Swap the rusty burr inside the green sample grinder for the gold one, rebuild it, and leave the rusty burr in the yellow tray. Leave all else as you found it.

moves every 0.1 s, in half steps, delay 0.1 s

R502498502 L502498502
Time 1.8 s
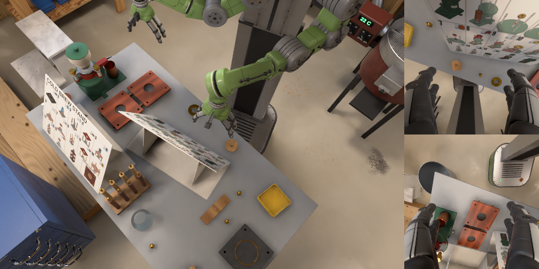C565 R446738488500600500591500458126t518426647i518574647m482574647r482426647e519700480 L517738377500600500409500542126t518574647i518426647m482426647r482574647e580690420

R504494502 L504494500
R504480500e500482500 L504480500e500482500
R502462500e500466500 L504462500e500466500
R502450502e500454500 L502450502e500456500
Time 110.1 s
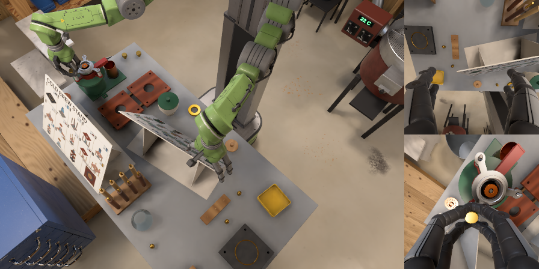C565 R368753446500600500599500512000t519496645i518504646m482504645r482495646e439689478 L511719334500600500430500572126t518574647i518426647m482426647r482574647e546676400

R502496500500380500500
R502496500500380502500
R502496502500380502500
R502496502500380500500
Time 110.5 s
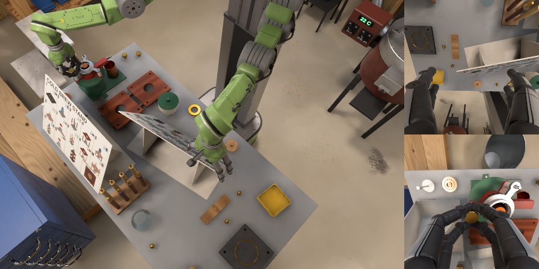C565 R368752446500600500554500584000t519496645i518504646m482504645r482495646e439688478 L511719334500600500430500572126t518574647i518426647m482426647r482574647e546676400

R502498500500380500500
R502496500500380500500
R502496502500382500500
R502498502500380500500
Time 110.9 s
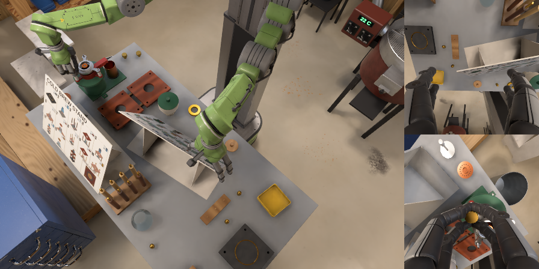C565 R368752446500600500469500595000t519496645i518504646m482504645r482495646e439686478 L511719334500600500430500572126t518574647i518426647m482426647r482574647e546676400

R502496502500380500500
R502496500500390500500i500452454m500454456r500548455
R502498500500436500500t500525483i500461469m500463471r500538470
R502498502498492500500t500506496i500486491m500488492r500514491
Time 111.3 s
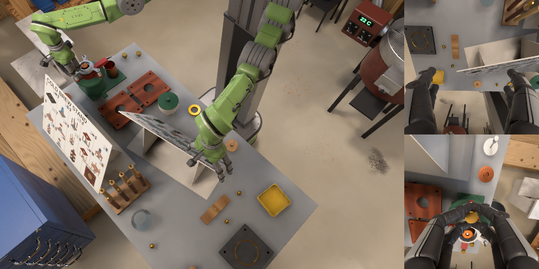C565 R368752446500600501414499551000t519496645i518504646m482504645r482495646e439684478 L511719334500600500430500572126t518574647i518426647m482426647r482574647e546676400

R502496502498552500500t500491502i500508500m500508501r500493500
R502498500500596500500t500490502i500511501m500511501r500490501
R504498500500614500500i500510501r500491501
R504498500500618500500i500507501m500506501r500492501
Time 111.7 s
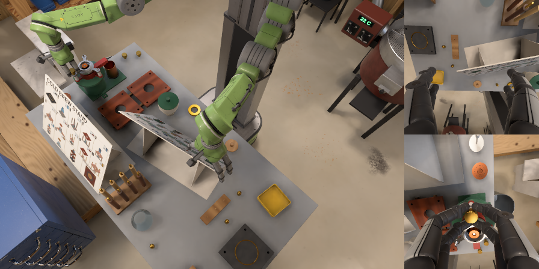C565 R368752446500600500446500584007t519487646i518511646m482511646r482489646e439685478 L511719334500600500430500572126t518574647i518426647m482426647r482574647e546676400

R504498502500618500500r500497500
R502498502500618500500i500501500
R502498502500620500500
R502498500500620500500
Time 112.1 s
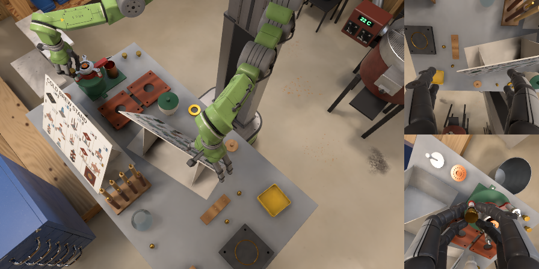C565 R368752446500600500530500595014t519485647i518515647m482515647r482485646e439687478 L511719334500600500430500572126t518574647i518426647m482426647r482574647e546676400

R502498500500618500500
R502498500500618500500
R504498502500618500500
R504498502500618500500
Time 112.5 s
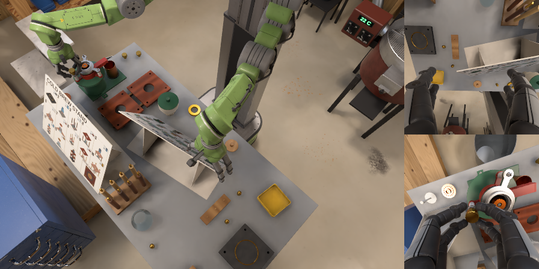C565 R368752446500600500596500527014t519485647i518515647m482515647r482485646e439689478 L511719334500600500430500572126t518574647i518426647m482426647r482574647e546676400

R502498502500618500500
R502498500500618500500
R502498500500618500500
R502498500500618500500
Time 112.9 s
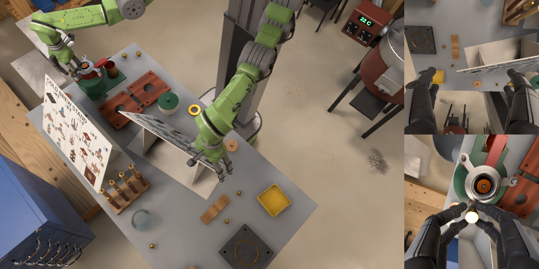C565 R368752446500600500582500443014t519485647i518515647m482515647r482485646e439690478 L511719334500600500430500572126t518574647i518426647m482426647r482574647e546676400

R502498502500618500500
R502498502500618500500
R504498500500618500500
R504498500500618500500
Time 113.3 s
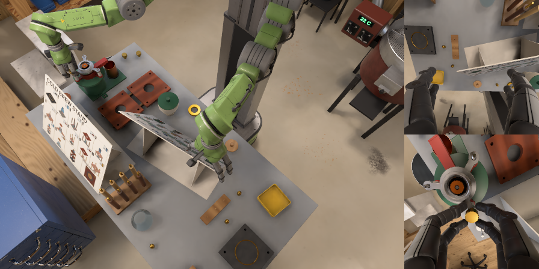C565 R368752446500600500509500400014t519485647i518515647m482515647r482485646e439691478 L511719334500600500430500572126t518574647i518426647m482426647r482574647e546676400

R502498502500618500500
R502498502500620500500t500503500i500497500m500497500r500502500
R502498502500620500500t500506500i500495500m500495500r500504500
R502498500500618502500r500504500
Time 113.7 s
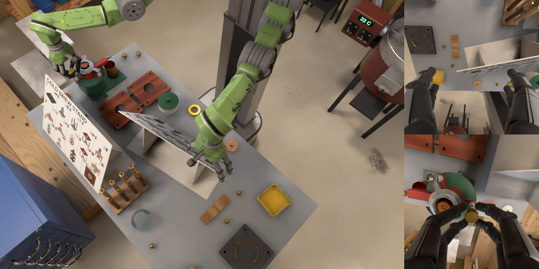C565 R368752446500600500437500422011t519486647i518514647m482514647r482485646e439691478 L511719334500600500430500572126t518574647i518426647m482426647r482574647e546676400

R502498500500618502500t500506500i500495500m500495500r500505500
R504498502500610500500t500506500i500495500m500495500r500505500
R504498502500570500500i500495500m500495500r500505500
Ri500495500m500495500r500505500
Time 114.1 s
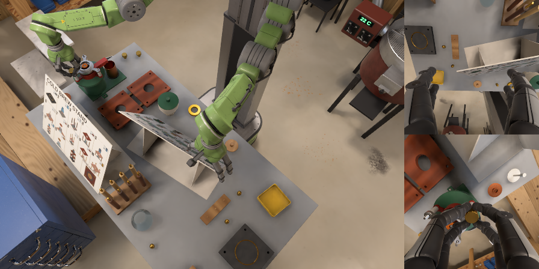C565 R369752446500600500400500492000t519493647i518508647m482508647r482491647e439692478 L511719334500600500430500572126t518574647i518426647m482426647r482574647e546676400

Ri500498499m500498499r500501500
R502498502498500500500t500517491i500477487m500477487r500522488
Rt500530480i500460470m500461470r500539471
Rt499539468i500450452m500451453r500548454
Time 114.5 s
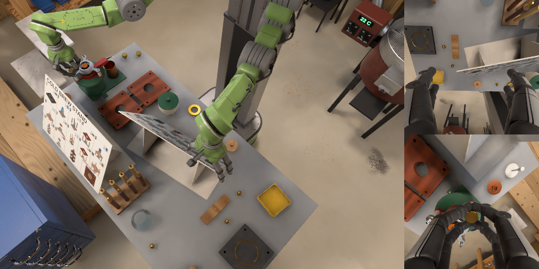C565 R368752446500600500400500497000t519496646i518506646m482505646r482495645e439692478 L511719334500600500430500572126t518574647i518426647m482426647r482574647e546676400

R502498500500492500500t499537470i500451454m500452455r500547456
R502496500500450500500r500546457
R502496500500406502500
R502496502500386502500t499533475i500454461m500456462r500543463
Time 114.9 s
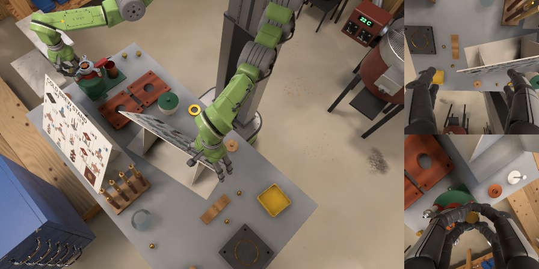C565 R368752446500600500407500463000t519497646i518506646m482504645r482495645e439692478 L511719334500600500430500572126t518574647i518426647m482426647r482574647e546676400

R504496502500382500500t499536471i500451454m500454456r500546457
R502496502500380500500
R502498502500380500500
R502496502500380500500
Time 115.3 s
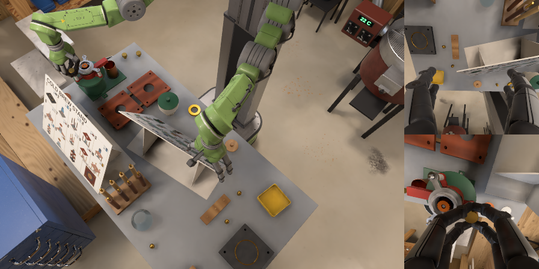C565 R368752446500600500470500405000t519497646i518506646m482504645r482495645e439691478 L511719334500600500430500572126t518574647i518426647m482426647r482574647e546676400

R502496502500380500500
R502498500500380500500
R502498500500380500500
R502496502500380502500
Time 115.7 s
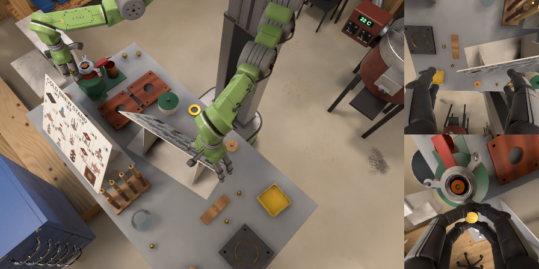C565 R368752446501600500555500416000t519497646i518506646m482504645r482495645e439690478 L511719334500600500430500572126t518574647i518426647m482426647r482574647e546676400

R502496502500380502500
R502498502500382500500
R502498500500380500500
R502496502500380500500
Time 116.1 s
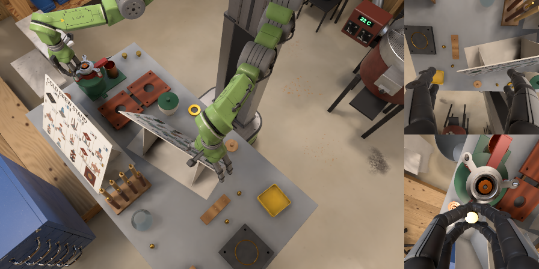C565 R368752446501600500599499489000t519497646i518506646m482504645r482495645e439689478 L511719334500600500430500572126t518574647i518426647m482426647r482574647e546676400

R502496502500380500500
R502498502500382502500
R502496502500380502500
R502496502500380500500e500496498
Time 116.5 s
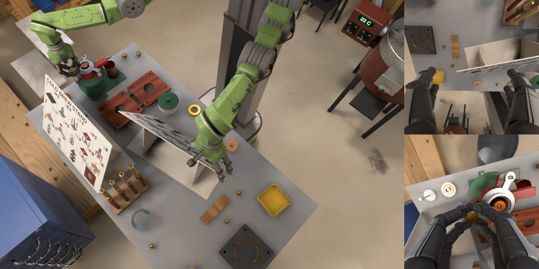C565 R368752446500600500579500562000t519497646i518506646m482504645r482495645e439688478 L511719334500600500430500572126t518574647i518426647m482426647r482574647e546676400

R502498502500380500500
R502496502500380500500
R502496502500380500500
R502498500500380500500
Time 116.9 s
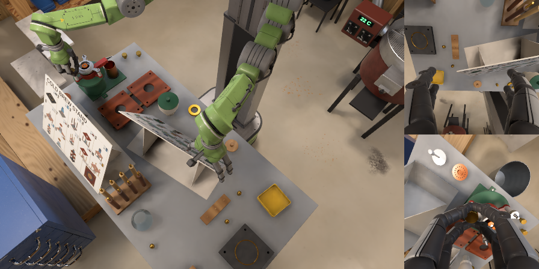C565 R368752446500600501490499600000t519497646i518506646m482504645r482495645e439687478 L511719334500600500430500572126t518574647i518426647m482426647r482574647e546676400

R502496502500380500500
R502496502500380500500
R502498502500390500500t500535472i500452455m500454457r500546458
R502498500500436500500t500526481i500461470m500463471r500537472
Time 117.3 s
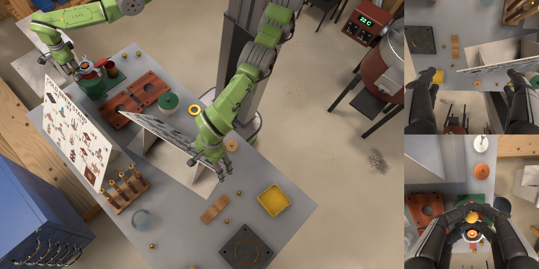C565 R368752446500600500418499557000t519497646i518506646m482504645r482495645e439685478 L511719334500600500430500572126t518574647i518426647m482426647r482574647e546676400

R502498500498492500500t500506495i500486491m500488492r500513492
R502498502498552500500t499490501i500506500m500509501r500493501
R502498502500596500500t499489501i500509501m500511501r500490501
R502498500500616500500r500491502
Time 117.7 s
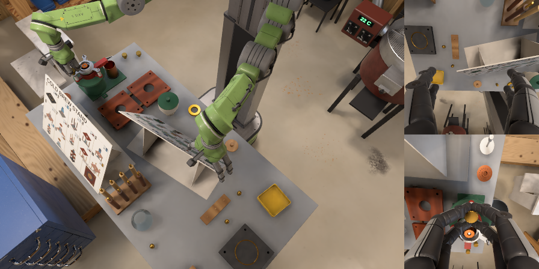C565 R368752446500600500437500578002t519490646i518509645m482509645r482491645e439685478 L511719334500600500430500572126t518574647i518426647m482426647r482574647e546676400

R504498500500618500500r500493501
R504498500500618500500
R504498500500618500500r500499500
R502498502500618500500
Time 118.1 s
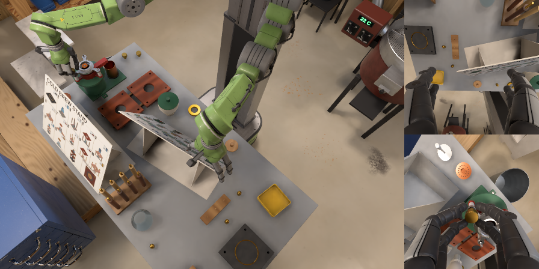C565 R368752446500600500520500598013t518485647i518514647m482515646r482485646e439687478 L511719334500600500430500572126t518574647i518426647m482426647r482574647e546676400

R502498502500618500500
R502498502500618500500
R502498500500618500500
R502498500500618500500
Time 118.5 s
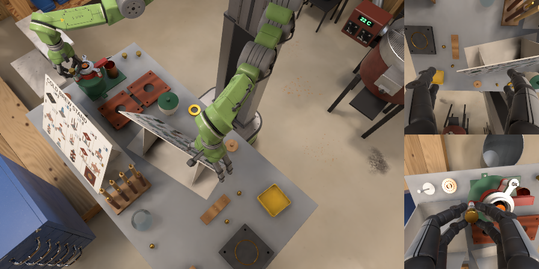C565 R368752446500600500588500547013t518485647i518514647m482515646r482485646e439689478 L511719334500600500430500572126t518574647i518426647m482426647r482574647e546676400

R504498500500618500500
R502498502500618500500
R502498502500618500500
R502498502500620500500
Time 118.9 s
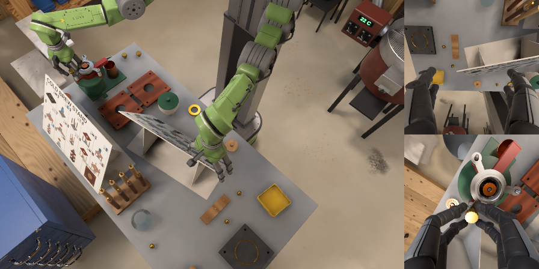C565 R368752446500600500596500473013t518485647i518514647m482515646r482485646e439690478 L511719334500600500430500572126t518574647i518426647m482426647r482574647e546676400

R504498500500620500500
R502498500500618500500
R502498500500618500500
R502498502500618500500
